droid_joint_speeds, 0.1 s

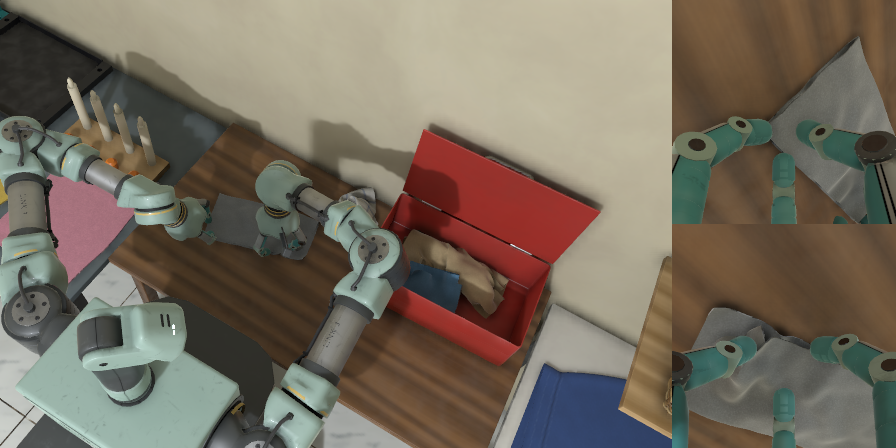R joints 104 5 -109 87 131 -87 -1, 487 38 37, 0 0 -100, -25 97 0, 46, tips 0 -32 146, 27 16 147, -26 15 146. L joints 94 53 -100 141 -148 95 73, 430 200 36, 43 -8 -90, 89 20 40, 22, tips 0 19 147, 17 -9 146, -16 -10 147. Torso joints 245. Base. Camera -84 -304 1232, 49 18 -85, 49 -87 10

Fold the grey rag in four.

[-0.10, -0.03, -0.03, -0.02, -0.11, 0.06, 0.01, 0.66, 0.000, 0.000, 0.000, 0.000, 0.000, 0.000, 0.000, 0.000, 0.000, 0.00, 0.00, 0.00, 0.00, 0.00, 0.00, 0.00, 0.85, 0.000, 0.000, 0.000, 0.000, 0.000, 0.000, 0.000, 0.000, 0.000, 0.000, 0.000, 0.000, 0.00]
